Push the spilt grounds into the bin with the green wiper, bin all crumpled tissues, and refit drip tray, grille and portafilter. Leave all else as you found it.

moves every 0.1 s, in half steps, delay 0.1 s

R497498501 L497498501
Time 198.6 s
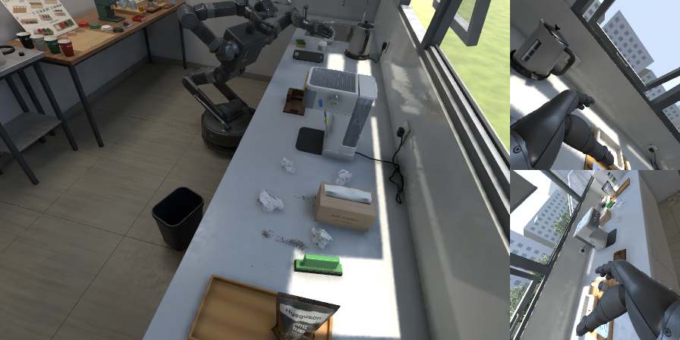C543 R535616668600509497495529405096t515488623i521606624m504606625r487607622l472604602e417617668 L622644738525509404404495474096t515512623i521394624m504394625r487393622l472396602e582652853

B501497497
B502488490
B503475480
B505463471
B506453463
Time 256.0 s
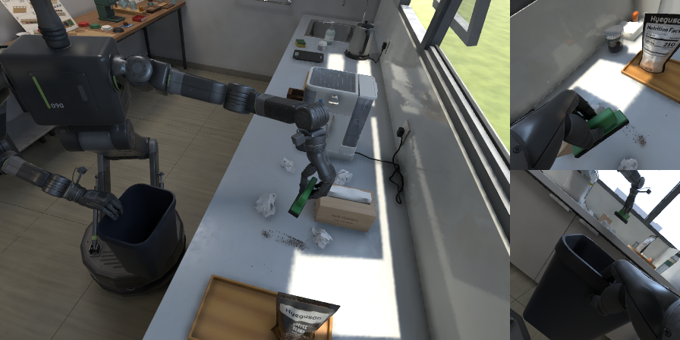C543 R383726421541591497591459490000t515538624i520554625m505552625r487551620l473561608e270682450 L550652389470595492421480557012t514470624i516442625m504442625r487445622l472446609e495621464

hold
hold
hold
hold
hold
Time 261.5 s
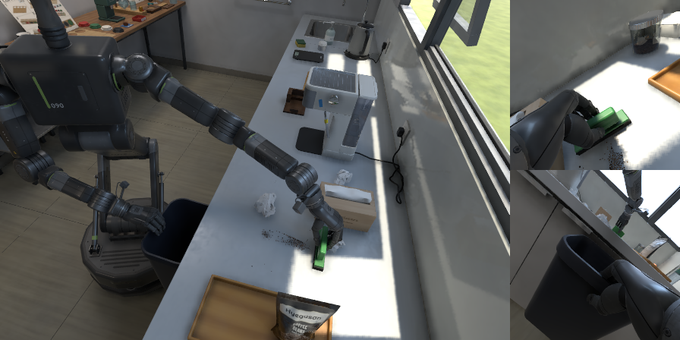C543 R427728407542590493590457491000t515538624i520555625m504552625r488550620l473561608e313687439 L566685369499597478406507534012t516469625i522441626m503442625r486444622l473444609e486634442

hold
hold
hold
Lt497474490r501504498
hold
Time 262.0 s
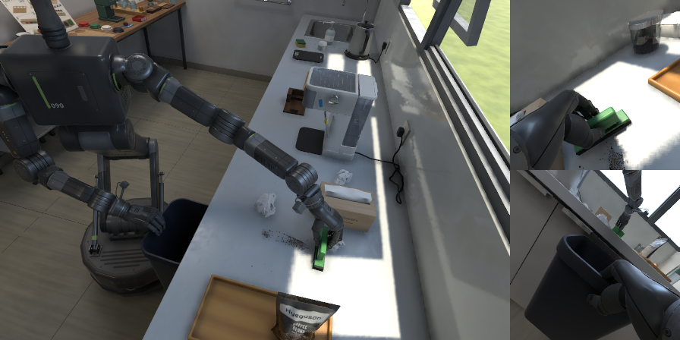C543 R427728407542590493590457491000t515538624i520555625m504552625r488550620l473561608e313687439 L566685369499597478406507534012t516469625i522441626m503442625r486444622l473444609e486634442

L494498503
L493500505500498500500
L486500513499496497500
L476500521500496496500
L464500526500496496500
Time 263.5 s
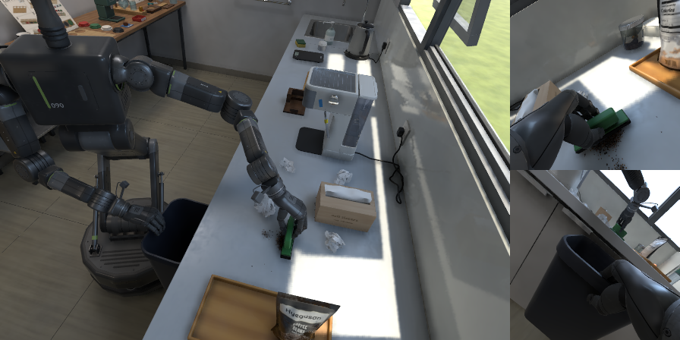C543 R427728407542590493590457491000t515538624i520555625m504552625r488550620l473561608e313687439 L538685377504597477406511531012t515469625i522442626m503442625r487443622l473444609e492633473

L442502508
L441504510i501521491
Rt503534482m501494497r500497498 L444502509
L444502509i503522490
L443504511
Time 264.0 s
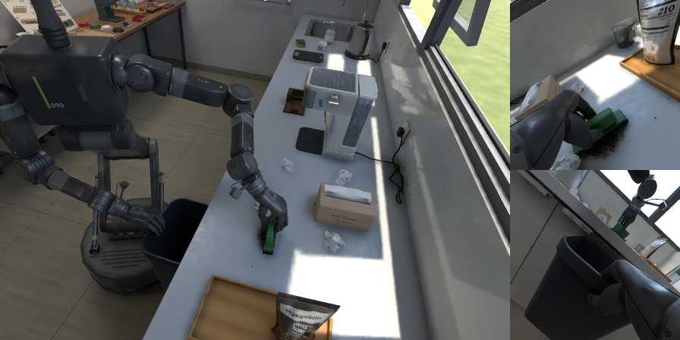C543 R427728407542590493590457491000t515538624i520555625m504552625r487550620l473561608e313687439 L524685380504597476406511531012t512469624i516442626m503442625r487444622l472446609e493629478

L443502511
L442504513t501471489i493513494
L444504514t504469489i492508497m500502499r501505498
L444504514i493510496
L442502513i497515493r501504498
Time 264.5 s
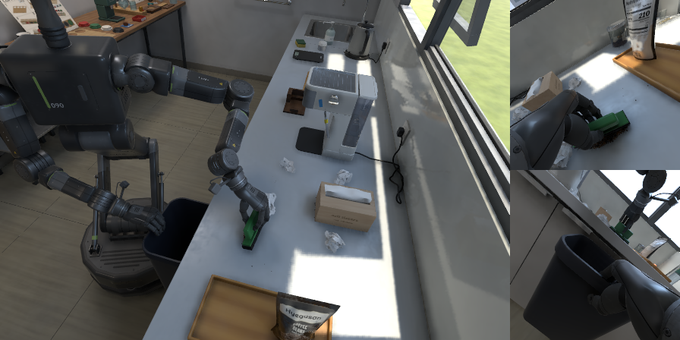C543 R427728407542590493590457491000t515538624i520554625m505552625r487551620l473561608e313687439 L509684383504597477406511531013t512471624i522443625m504442625r487443622l472445609e494627480

L443502511i498519491m501504498
L445502512
L445502512
L444502514t504473490i500520491m500505498r500502499l501500500
L445504512
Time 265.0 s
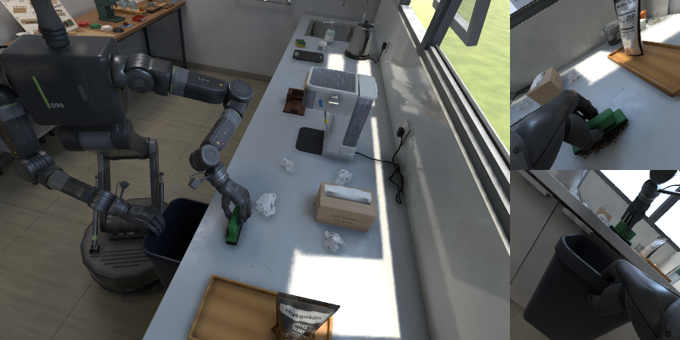C543 R427728407542590493590457491000t515538624i520554625m505552625r487551620l473561608e313687439 L495685387504597476406511531013t513470624i520442625m504442625r488444621l472446608e493630481

L445504512
L443504511
L444504509t505472490i496518493m500504499l500501500
L448504509
L456504509
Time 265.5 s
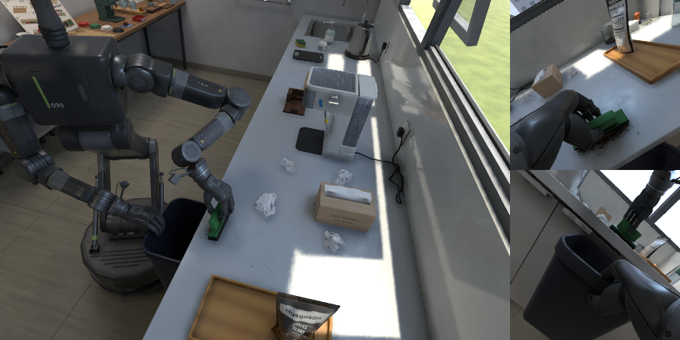C543 R427728407542590493590457491000t515538624i520554625m505552625r487551620l473561608e313687439 L481685390504597477406511531013t513471625i525444625m504442625r487443621l473445609e490638480

L461502508
L464502507t506471489
L467502504
L470502504
L471502506i494519491l498501500
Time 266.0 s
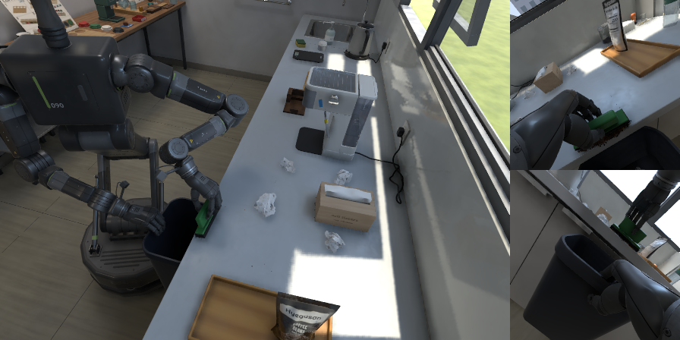C543 R427728407542590493590457491000t515538624i520554625m505552625r487551620l473561608e313687439 L472685392504597477406511531013t515471625i526444626m504442625r487443621l474445609e488643478

L471502506
L472502505l501501500
L481498501i492519491l502503499
L487498499
hold
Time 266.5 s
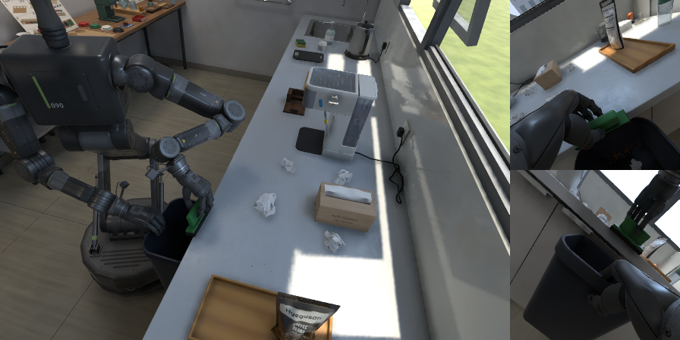C543 R427728407542590493590457491000t515538624i520554625m505552625r487551620l473561608e313687439 L466685394503597477406510531013t516471625i526444625m504443625r487443621l474445609e486648477

Lt505471489l501501500
hold
hold
hold
hold
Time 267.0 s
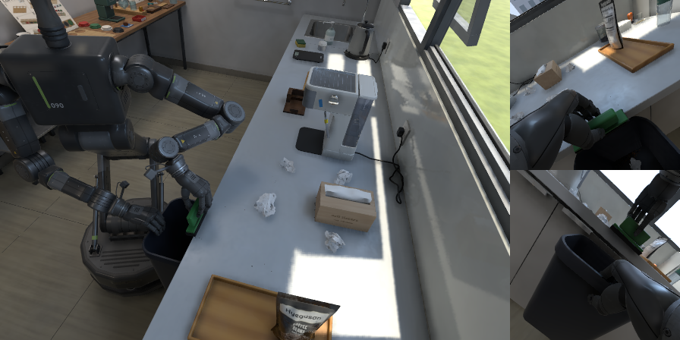C543 R427728407542590493590457491000t515538624i520554625m505552625r487551620l473561608e313687439 L466685394503597477406510531013t516471625i524443626m504443625r487444621l474446609e486648477

hold
hold
hold
hold
hold
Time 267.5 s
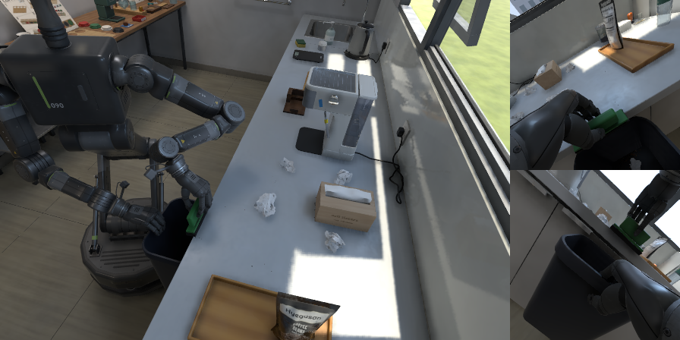C543 R427728407542590493590457491000t515538624i520554625m505552625r487551620l473561608e313687439 L466685394503597477406510531013t516471625i524443626m504443625r487444621l474446609e486648477

hold
hold
hold
Rt504533483m500493496
hold
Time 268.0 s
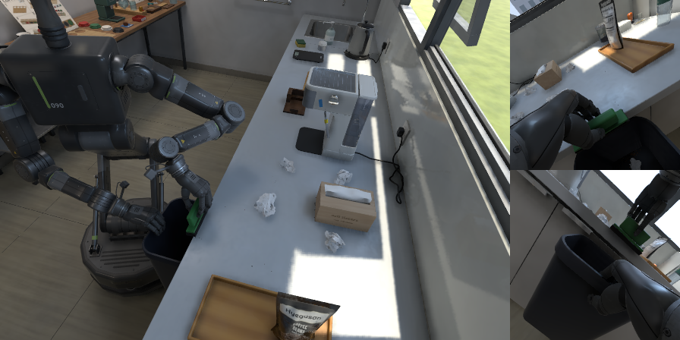C543 R427728407542590493590457491000t515538624i520554625m505552625r487551620l473561608e313687439 L466685394503597477406510531013t516471625i524443626m504443625r487444621l474446609e486648477

hold
hold
hold
hold
hold
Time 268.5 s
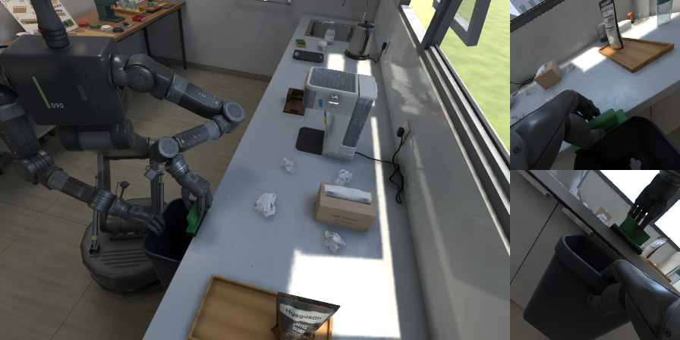C543 R427728407542590493590457491000t515538624i520554625m505552625r487551620l473561608e313687439 L466685394503597477406510531013t516471625i524443626m504443625r487444621l474446609e486648477

hold
hold
hold
Li496521490m501504498r501501500l500501499
hold
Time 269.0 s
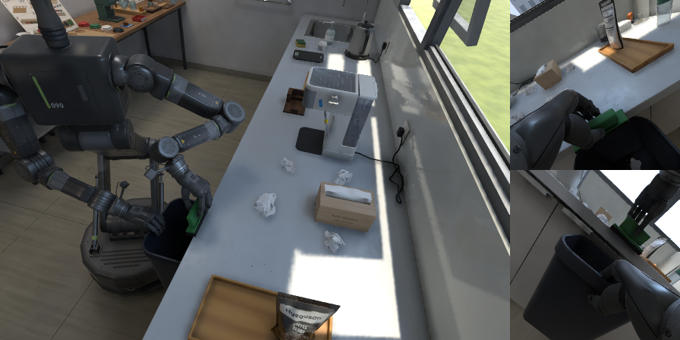C543 R427728407542590493590457491000t515538624i520554625m505552625r487551620l473561608e313687439 L466685394503597477406510531013t516471625i524443626m504443625r487444621l474446609e486648477

hold
Lt507471489i500519492r500502499l499498501
hold
hold
Li498521491m500503499r500502499l499500500
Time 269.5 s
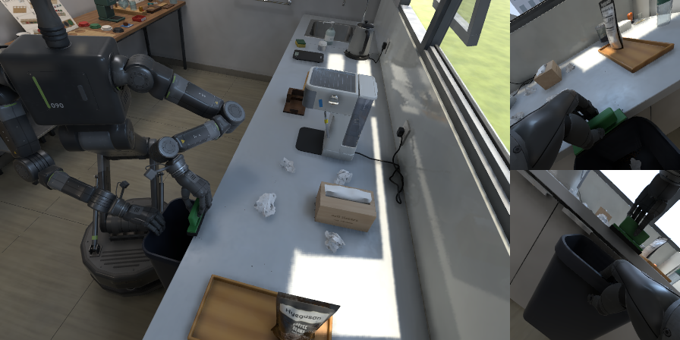C543 R427728407542590493590457491000t515538624i520554625m505552625r487551620l473561608e313687439 L466685394503597477406510531013t516470625i522442626m504443625r488445621l473445609e486648477

hold
hold
Lt505472489i496522489l500501500
hold
L497498501
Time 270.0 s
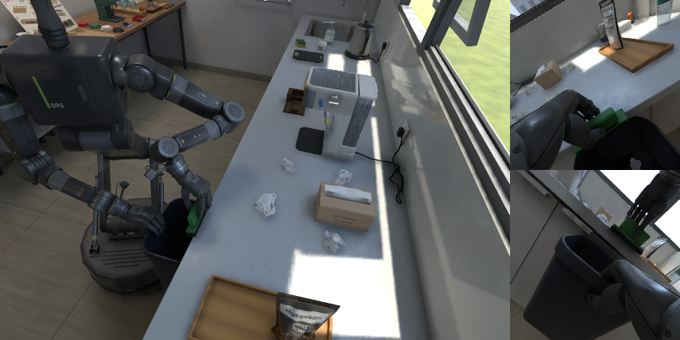C543 R427728407542590493590457491000t515538624i520554625m505552625r487551620l473561608e313687439 L466685394503597477406510531012t516470624i520442626m504443625r488446620l472446609e486648477

Lt505472490i502520492
Lt503472490i504519493
hold
Lt502474490i499522490
Li497523489
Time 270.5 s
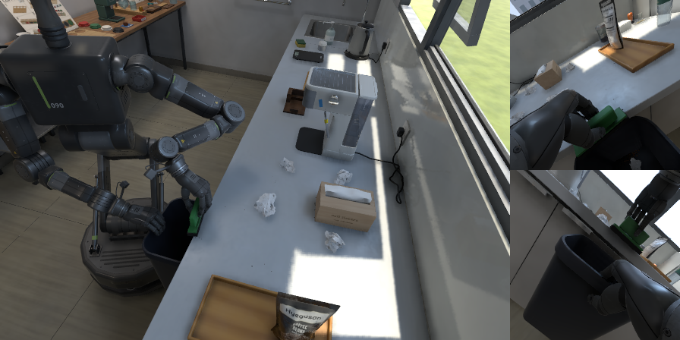C543 R427728407542590493590457491000t515538624i520554625m505552625r487551620l473561608e313687439 L466685394503597477406510531012t518469625i523441626m504443625r488446620l472447609e486648477

hold
Li503520492
Li501521491
hold
Lt502473490i497522490
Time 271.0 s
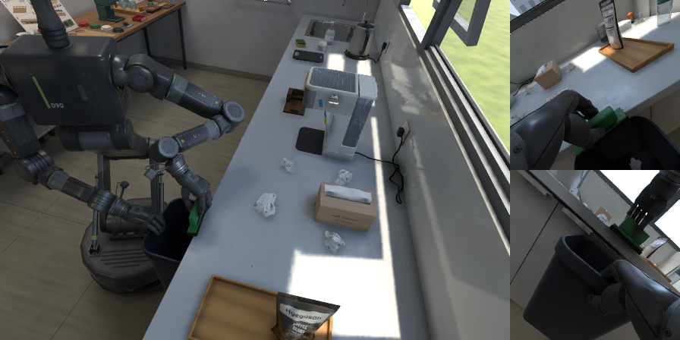C543 R427728407542590493590457491000t515538624i520554625m505552625r487551620l473561608e313687439 L466685394503597477406510531012t517469625i524442626m504443625r488445621l472447609e486648477

Lt501473490i494523490r500503499l502501500
hold
Li497522490l500501500
hold
hold
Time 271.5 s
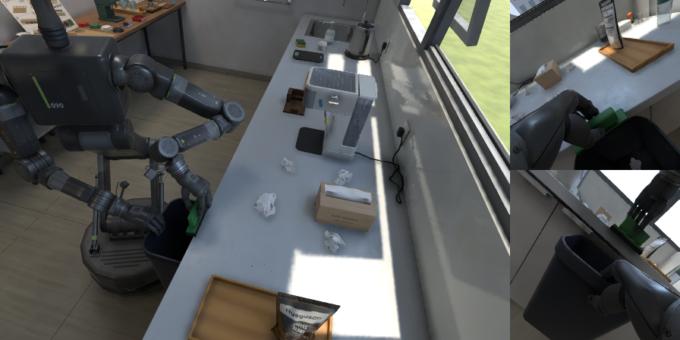C543 R427728407542590493590457491000t515538624i520554625m505552625r487551620l473561608e313687439 L466685394503597477406510531012t517470625i523442626m504443625r487445621l473447609e486648477

hold
Lr501503499l501500500
hold
hold
hold
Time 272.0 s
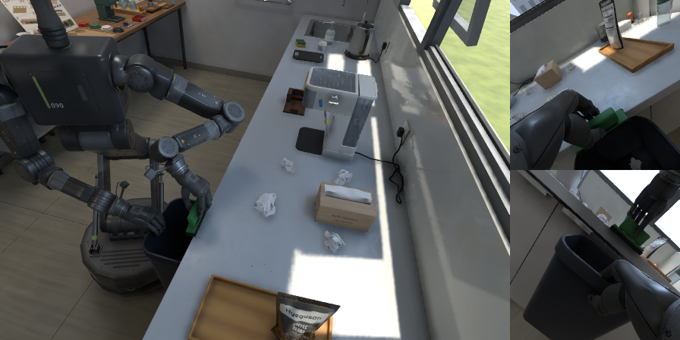C543 R427728407542590493590457491000t515538624i520554625m505552625r487551620l473561608e313687439 L466685394503597477406510531012t517470625i523442626m504443625r488445621l474446609e486648477

hold
hold
hold
hold
hold
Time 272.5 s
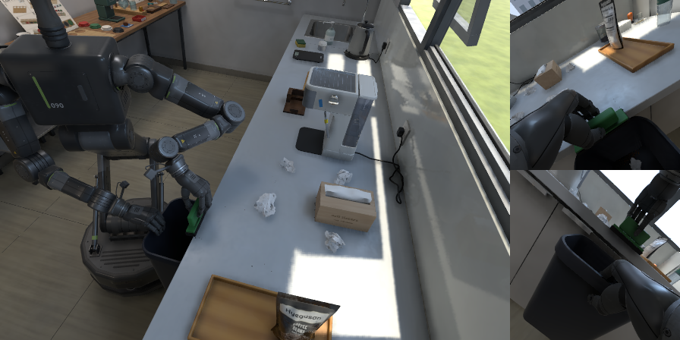C543 R427728407542590493590457491000t515538624i520554625m505552625r487551620l473561608e313687439 L466685394503597477406510531012t517470625i523442626m504443625r488445621l474446609e486648477

hold
hold
hold
hold
Lt501473490m500502499r500504498l500501499
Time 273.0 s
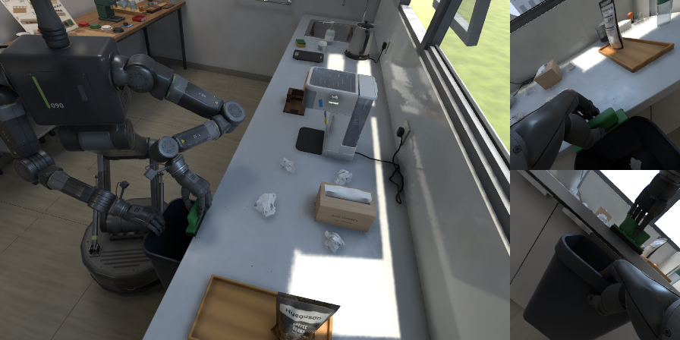C543 R427728407542590493590457491000t515538624i520554625m505552625r487551620l473561608e313687439 L466685394503597477406510531012t517470625i523442626m504443625r488445621l474446609e486648477

hold
hold
hold
hold
hold
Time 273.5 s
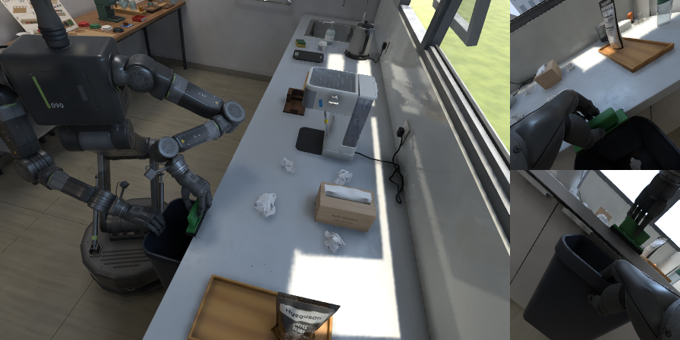C543 R427728407542590493590457491000t515538624i520554625m505552625r487551620l473561608e313687439 L466685394503597477406510531013t516470625i523443626m504443625r488445620l474447609e486648477

hold
hold
hold
hold
hold
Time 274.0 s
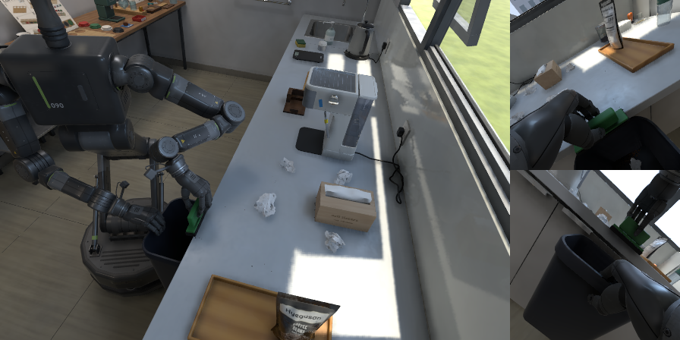C543 R427728407542590493590457491000t515538624i520554625m505552625r487551620l473561608e313687439 L466685394503597477406510531013t516470625i523443626m504443625r488445620l474447609e486648477

hold
hold
hold
hold
hold
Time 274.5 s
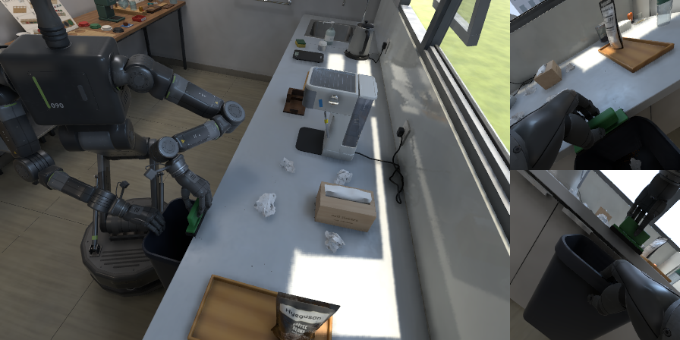C543 R427728407542590493590457491000t515538624i520554625m505552625r487551620l473561608e313687439 L466685394503597477406510531013t516470625i523443626m504443625r488445620l474447609e486648477

Lt500473490r501505498l501500500
hold
hold
hold
hold
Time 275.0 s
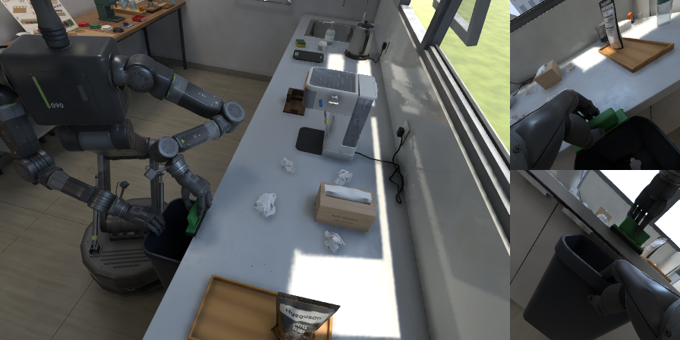C543 R427728407542590493590457491000t515538624i520554625m505552625r487551620l473561608e313687439 L466685394503597477406510531013t516470625i523443626m504443625r488445620l474446609e486648477

hold
hold
Ll499500500
hold
hold
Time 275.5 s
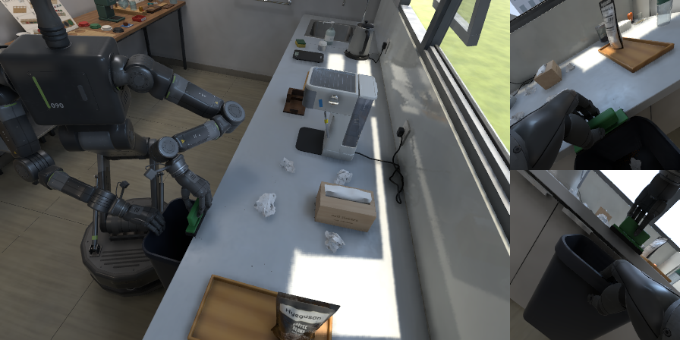C543 R427728407542590493590457491000t515538624i520554625m505552625r487551620l473561608e313687439 L466685394503597477406510531013t516470625i523443626m504443625r488445620l474446609e486648477

hold
hold
hold
hold
hold
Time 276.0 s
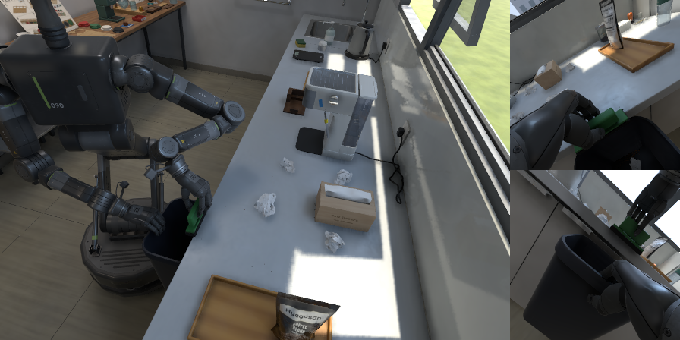C543 R427728407542590493590457491000t515538624i520554625m505552625r487551620l473561608e313687439 L466685394503597477406510531013t516470625i523443626m504443625r488445620l473446609e486648477

Rt504532484
hold
hold
hold
L501488498
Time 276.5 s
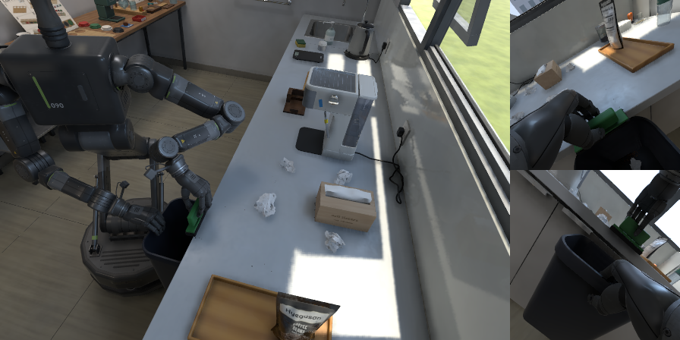C543 R427728407542590493590457491000t515538624i520554625m505552625r487551620l473561608e313687439 L466685394503597477406510531013t516470625i523443626m504443625r488445620l473446609e486648477

L506476497
L515462495500498500500
L525452496
L542450499499492502500
L559454502501484503500
